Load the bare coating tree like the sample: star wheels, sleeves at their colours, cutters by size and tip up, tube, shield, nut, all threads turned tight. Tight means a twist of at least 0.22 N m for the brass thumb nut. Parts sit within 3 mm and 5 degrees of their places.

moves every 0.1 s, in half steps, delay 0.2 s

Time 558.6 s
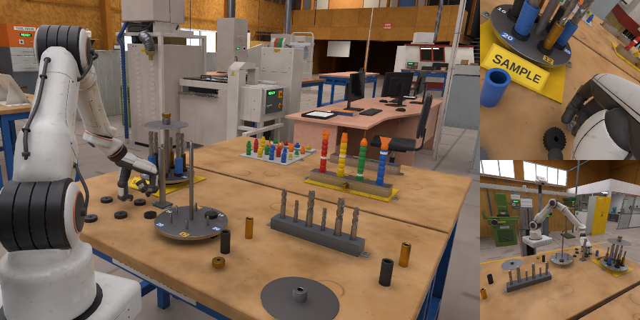C516 R417631566500600500575500566028t523532655i523601656m509562606r486557594l469556584e409505458

R502508497
R502508497
R500508497
R501508498
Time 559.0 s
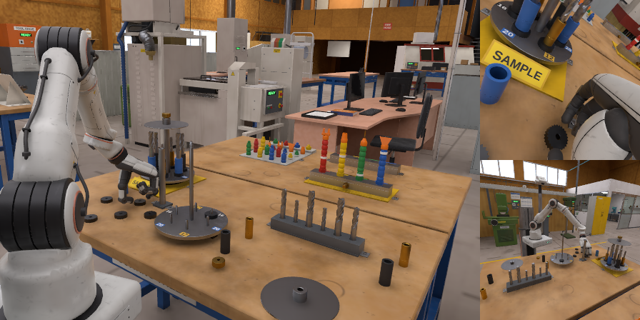C516 R417634566500600500575500566028t523532655i523601656m509562606r486557594l469556584e409506459

R501506498
R501506498
R500506497
R501498498
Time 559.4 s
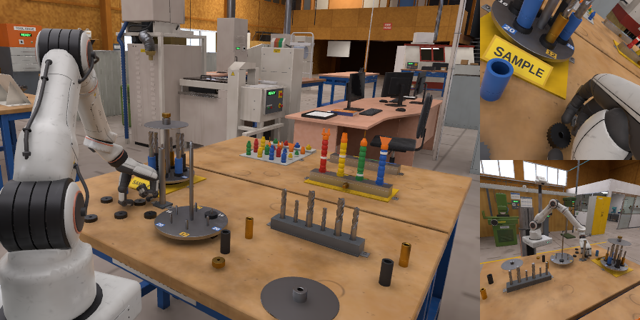C516 R417636566500600500575500566028t523532655i523601656m509562606r486557594l469556584e409507460

hold
hold
R501498496
hold
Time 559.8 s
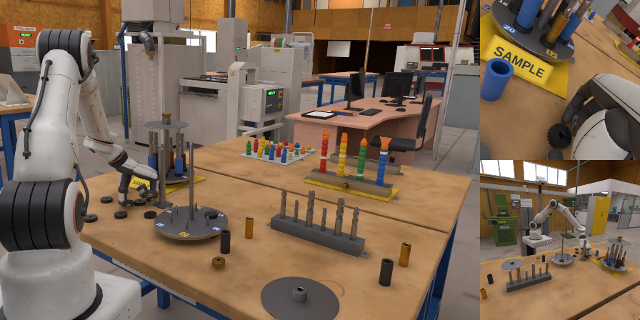C516 R417636566500600500575500566028t523532655i523601656m509562606r486557594l469556584e409507460

hold
Rt500505500i500498500
Rt501507500i501495500
hold
Rt500504500i500496500
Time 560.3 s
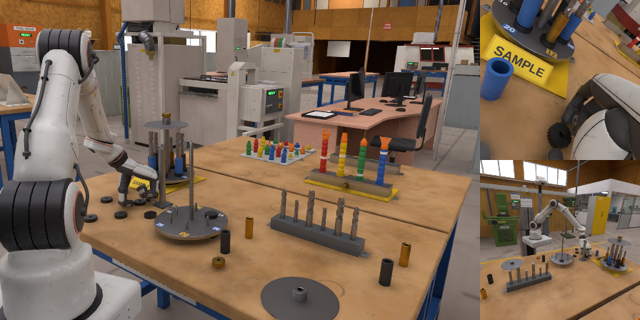C516 R417636566500600500575500566028t523532655i523601656m509562606r486557594l469556584e409507460

Rt500497500i500499500
Rt500501499i500497499m500500499r500500499l501500499
Rt500506498i501493498m500500496r500500496l501500496
Rt501510496i502490496m500499495
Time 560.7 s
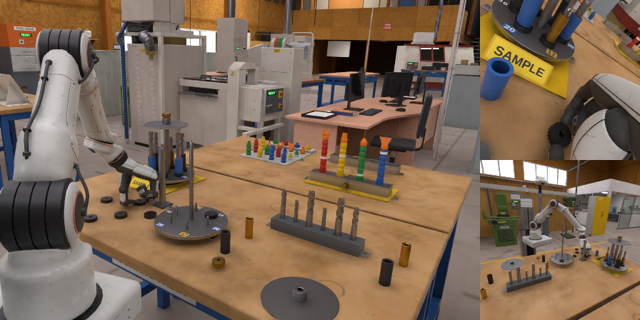C516 R417636566500600500575500566020t524538655i524596656m509562606r486557594l469556584e409507460

Rt501509497m500500495r500500496l501501496
Rt501511497i501490497m500500495r500500496l501501496
Rm500500496r500500496
Rm500500496r499501496l500501497
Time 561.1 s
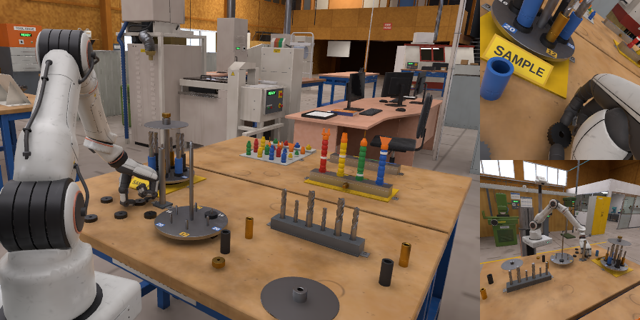C516 R417636566500600500575500566018t524539654i525594655m509561600r486557589l470556580e409507460

R501496498m500500496r499501496l500501497
R501488498500502500500i502490496m500500496r500501496l500501497
R501476496500504500500m500500496r500501496l500501497
R497470488502514501500
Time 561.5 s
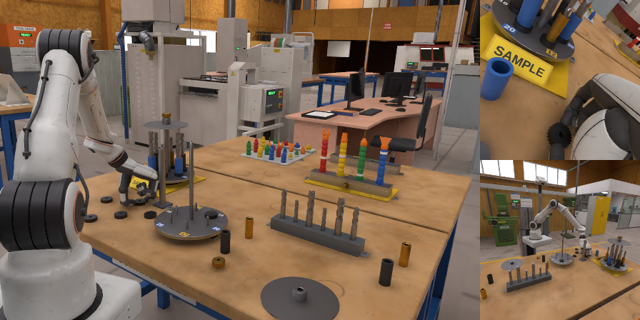C516 R417636566500600500575500566017t524539654i524594656m509561595r486557585l470557576e409507460

R496470473500524500500t502510496m500502498r499502498l500501498
R495476439500526500500
R497482408500522500500m500502498r499502499
R507486385500516500500
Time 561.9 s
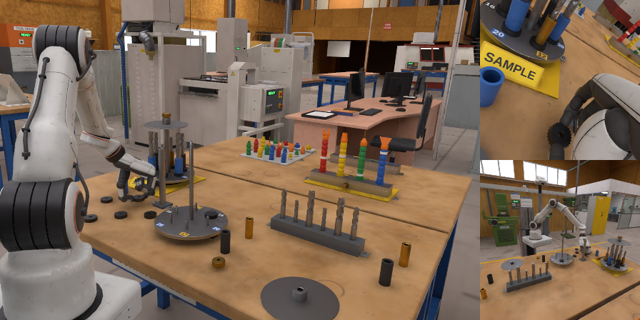C516 R417631563500600500582500558018t524539655i525593656m509562591r486559580l469559573e408505458

R519486377498510499500
R536482378497510500500
R549476388497512500500
R563472392497514500500
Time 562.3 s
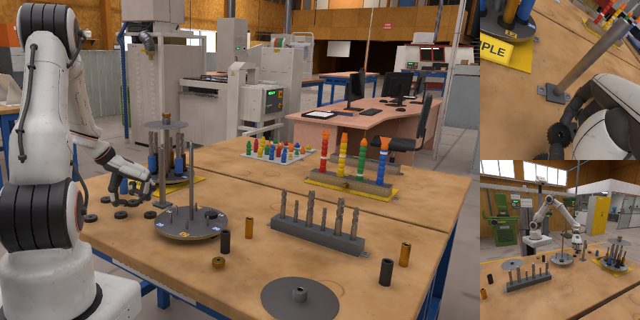C516 R418628541500600501588499547019t524539654i525593656m509564589r485560580l469559572e408495444

R574468398496514499500
R581468409496510499500
R592470414497508500500
R601472425497500500500
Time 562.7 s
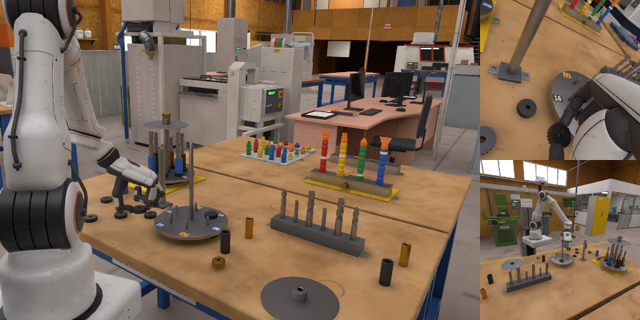C516 R430622518500600501592500538019t524539654i525593656m509564589r485560580l469559572e414486426

R608476438498492499500
R611488463498480499500
R614498486498468496500
R610506516498460496500
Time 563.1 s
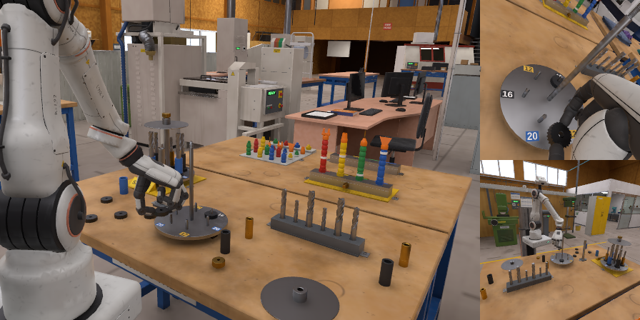C516 R449617503498600501593501537019t524539654i525593656m509564589r485560580l469559572e420482407

R600514539500456497500
R577514548502462497500
R549508542502474497500
R524500524502488497500
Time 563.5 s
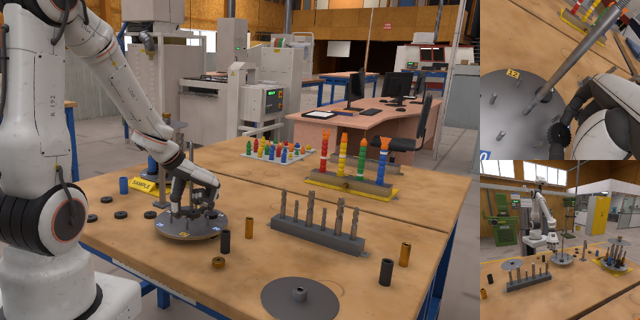C516 R472617503498600499580502559019t524539654i525593656m509564589r485560580l469559572e424482410

R510494510502496497500
hold
hold
hold
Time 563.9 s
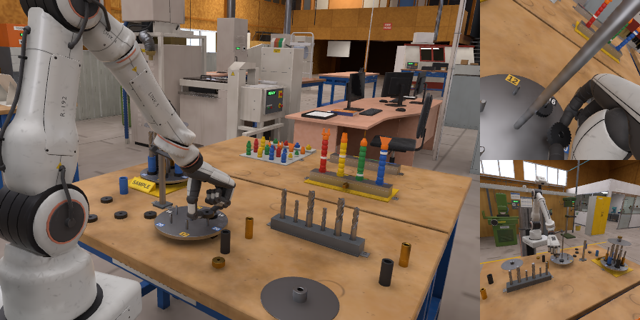C516 R481620510499600499570501572019t524539654i525593656m509564589r485560580l469559572e428484416

hold
R500498500
hold
R498500499
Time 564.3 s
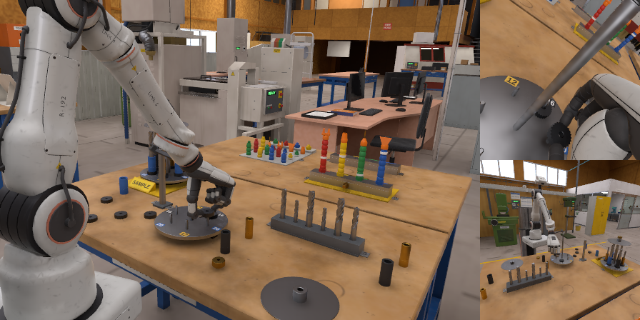C516 R482619510500600500569500572019t524539654i525593656m509564589r485560580l469559572e428484416

R498500499
hold
hold
hold
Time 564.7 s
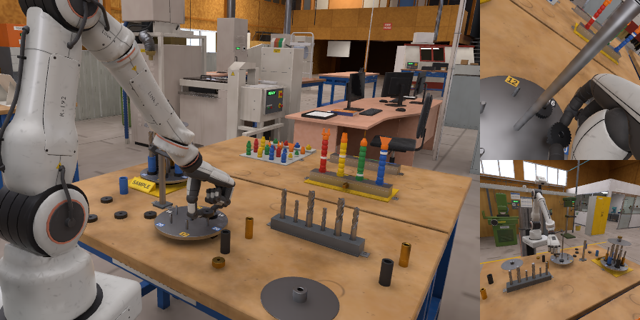C516 R481620510500600500569500572019t524539654i525593656m509564589r485560580l469559572e428484416

R503500500
R503502500
R502504501
R500506500
R500508500
R500508497
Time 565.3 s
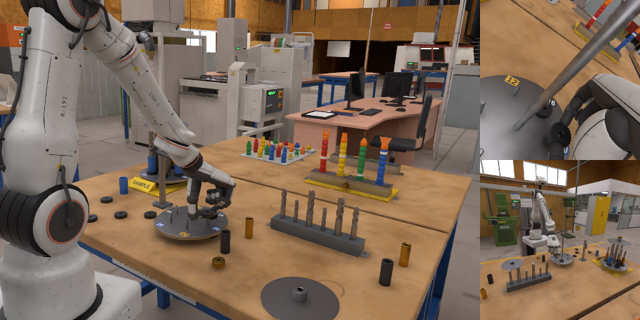C516 R482620510500600500569500572019t524539654i525593656m509564589r485560580l469559572e429484417

R500508497
R500508500
R500508500
R501508498
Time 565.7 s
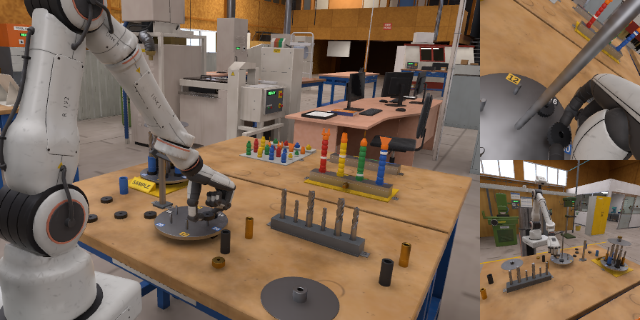C516 R482623510500600500569500572019t524539654i525593656m509564589r485560580l469559572e429484419

R500508497
R498508499
R498508499
R500508500
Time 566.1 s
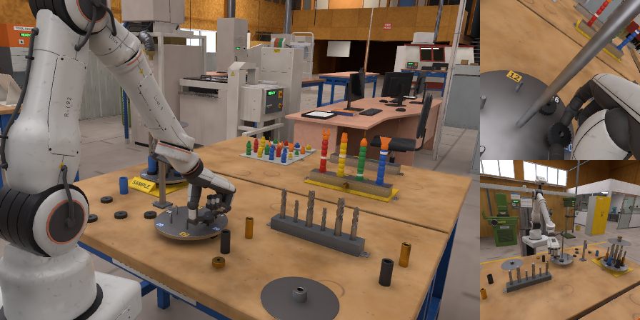C516 R482625510500600500569500572019t524539654i525593656m509564589r485560580l469559572e430485420

R500510500
R500508500
R500508497
R500506497
